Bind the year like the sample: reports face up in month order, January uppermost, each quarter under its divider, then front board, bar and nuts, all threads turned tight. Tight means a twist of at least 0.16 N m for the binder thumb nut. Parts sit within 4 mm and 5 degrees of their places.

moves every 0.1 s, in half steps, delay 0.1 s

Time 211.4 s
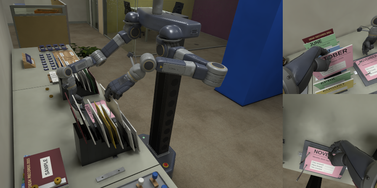C530 R427678517583556506445582486010t520561613i522591626m503581628r490538558l479538555e436627588 L476625460481593532586500551000t522432608i523421627m504423629r490462558l479463555e587589457

R492414524486500528500t499496503e491506550 L457484559516500472500e405442448
R495410538486500524500e485502558 L459504563519500468500e395452456
R499410552488498518500t499498501e489500552 L457508563519502468500e389462466
R501408558490498516500e491494546 L457508561517502468500
R501412562492498514500e481480554 L459508561517502468500
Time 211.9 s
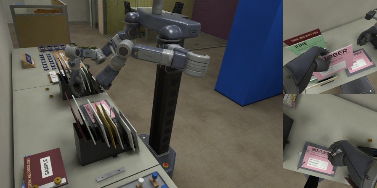C530 R424654526566575496426563475014t519557616i522591626m503581628r490538558l479538555e434629602 L464621478508588548582467547000t522432608i523421627m504423629r490462558l479463555e561573444

R501418570490498514500e475470568 L459508561519502468500
R501426578490498514500e487480570 L459508563519500468500
R503440588488496516500t500500501e509498570 L459508563517500468500
R502452594488496520500 L459508561516502470500
R502472602486498522500 L459512563518502470500
